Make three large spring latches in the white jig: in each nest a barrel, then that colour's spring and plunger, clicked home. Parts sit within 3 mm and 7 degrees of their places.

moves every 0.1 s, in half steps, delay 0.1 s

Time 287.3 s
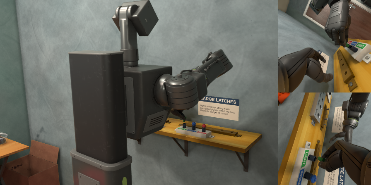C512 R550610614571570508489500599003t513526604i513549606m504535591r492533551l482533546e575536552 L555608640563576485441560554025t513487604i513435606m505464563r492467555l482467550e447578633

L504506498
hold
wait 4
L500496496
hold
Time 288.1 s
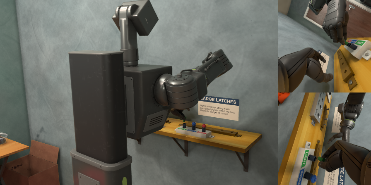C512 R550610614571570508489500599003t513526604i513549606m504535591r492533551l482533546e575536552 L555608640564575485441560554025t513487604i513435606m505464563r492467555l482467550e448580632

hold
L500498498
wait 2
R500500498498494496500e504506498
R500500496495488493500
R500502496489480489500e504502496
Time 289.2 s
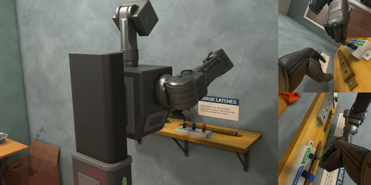C512 R550610613577562515470513595003t513526604i513549606m504535591r492533551l482533546e575535552 L556608640564575485441560554025t513487604i513435606m505464563r492467555l482467550e448580632

R501506494486474484500
R501506494489482489500
R498504496495488493500
R498502496498494496500
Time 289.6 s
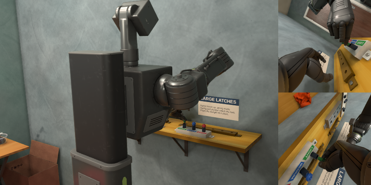C512 R550611613579558521461522589003t513526604i513549606m504535591r492533551l482533546e575534551 L556608640564576485441560554025t513487604i513435606m505464563r492467555l482467550e448580632

hold
hold
R500500496
hold
R500504496
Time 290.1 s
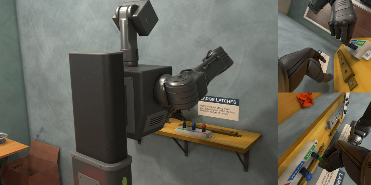C512 R550611613579557522459523588003t513526604i513549606m504535591r492533551l482533546e575534551 L556608640564576485441560554025t513487604i513435606m505464563r492467555l482467550e448580632

hold
R498506498
R498504498
R500504498
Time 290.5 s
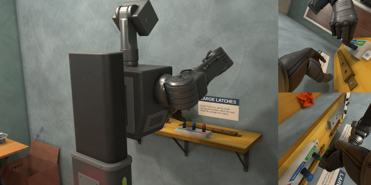C512 R550612613579557522459523588003t513526604i513549606m504535591r492533551l482533546e575534552 L555608640564576485441560554025t513487604i513435606m505464563r492467555l482467550e448580632

hold
hold
R500502498
R500504498
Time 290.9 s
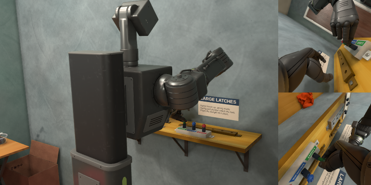C512 R550613613579557522459523588003t513526604i513549606m504535591r492533551l482533546e575535552 L555608640564575485441560554025t513487604i513435606m505464563r492467555l482467550e448580632

R500506496
R502506496m500499501
Rm500498501
Rm500497500
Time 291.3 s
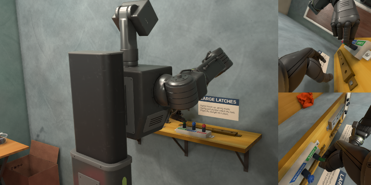C512 R550613613579557522459522588003t513526604i513549606m504534591r492533551l482533546e575535552 L555608640564575485441560554025t513487604i513435606m505464563r492467555l482467550e448580632

hold
Ri502489496m500499502
Rm500502503
hold
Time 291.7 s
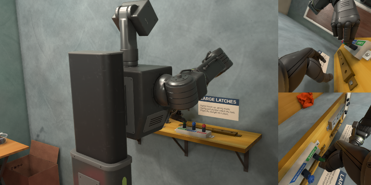C512 R550613613579557522459522588001t512526604i513549606m505531590r492533551l482533546e575535552 L555608640564575485441560554025t513487604i513435606m505464563r492467555l482467550e448580632

hold
R502504496
R504506496
R504508496m499506505
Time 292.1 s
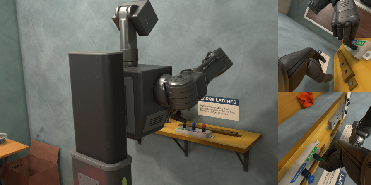C512 R550613613579557522459522588001t512526604i513549606m505532591r492533551l482533546e575535552 L555608640564575485441560554025t513487604i513435606m505464563r492467555l482467550e448580632

hold
R504506496
Ri502490497m499506505
hold
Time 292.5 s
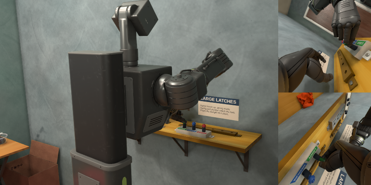C512 R550614613579557522459522588002t512527604i513549606m505533591r492533551l482533546e575535552 L555608640564575485441560554025t513487604i513435606m505464563r492467555l482467550e448580632

hold
hold
R502502498t501506499i501494499m500501501
R500500500t500499500i500499500m500499500
